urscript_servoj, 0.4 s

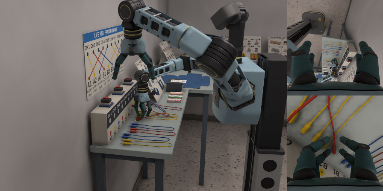R joints 87 62 -98 98 87 -80 -95, 477 -312 34, -2 -1 -100, -67 74 1, 21, tips 19 -19 131, 19 19 131, -19 19 131, -19 -19 131. L joints 151 49 -122 82 -45 105 36, 439 273 404, 2 -20 -98, 100 8 0, 112, tips 19 66 131, 19 -66 131, -19 -66 131, -19 66 131. Torso joints 697. Base. Camera 289 1290 638, 11 -95 -29, -99 -11 -1
servoj([1.5188, 1.0841, -1.7173, 1.7149, 1.5214, -1.4026, -1.6667]) # right
rq_move(206) # right
set_thumb([0.019, -0.019, 0.131]) # right
set_index([0.019, 0.019, 0.131]) # right
set_middle([-0.019, 0.019, 0.131]) # right
set_ring([-0.019, -0.019, 0.131]) # right
servoj([2.6370, 0.8615, -2.1349, 1.4306, -0.7926, 1.8405, 0.6273]) # left
rq_move(0) # left
set_thumb([0.019, 0.066, 0.131]) # left
set_index([0.019, -0.066, 0.131]) # left
set_middle([-0.019, -0.066, 0.131]) # left
set_ring([-0.019, 0.066, 0.131]) # left
set_torso([0.697])
set_base([0.000, 0.000, 0.0000])

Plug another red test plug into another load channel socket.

servoj([1.4755, 1.0686, -1.7289, 1.7150, 1.4876, -1.3471, -1.5914]) # right
rq_move(205) # right
set_thumb([0.019, -0.019, 0.132]) # right
set_base([0.000, 0.000, 0.0003])
